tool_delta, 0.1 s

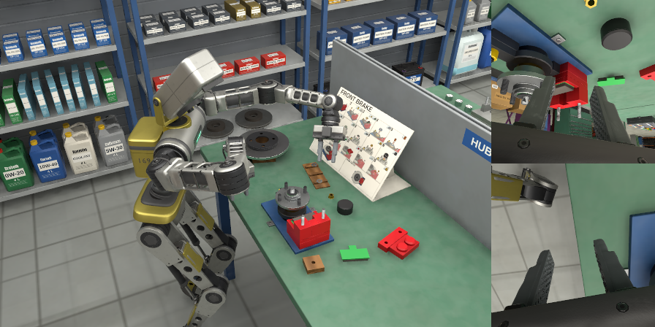R -74 1057 1297, 0 100 -1, 89 1 46, 46. L 250 981 1390, -15 78 -61, 90 -14 -40, 40. Base. Camera 1149, -3 58 81, 100 5 0

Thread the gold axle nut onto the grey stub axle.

R561526508499501483500 L518509487500490480500
